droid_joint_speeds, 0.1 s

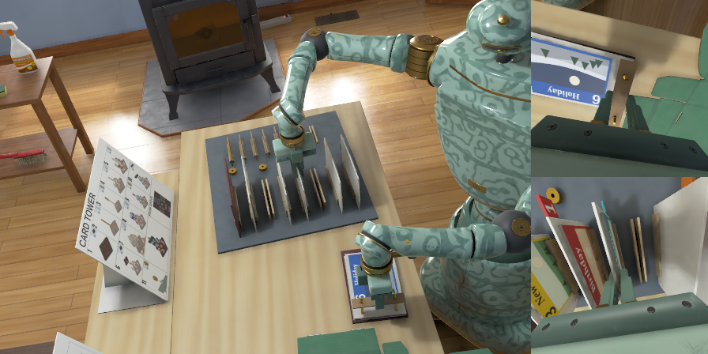R joints 112 65 -105 104 123 -100 10, 492 -357 108, 0 -1 -100, -87 50 0, 6. L joints 84 6 -63 55 103 -122 47, 628 77 69, 1 0 -100, 60 80 0, 25. Torso joints 249. Base. Camera 1203 674 1257, -37 -64 -67, -77 62 -16

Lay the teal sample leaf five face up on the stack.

[0.32, 0.01, 0.06, 0.00, 0.41, -0.42, 0.17, 1.00, -0.14, -0.03, -0.01, -0.08, -0.24, 0.23, -0.18, 1.00, 0.000, 0.000, 0.000, 0.00]
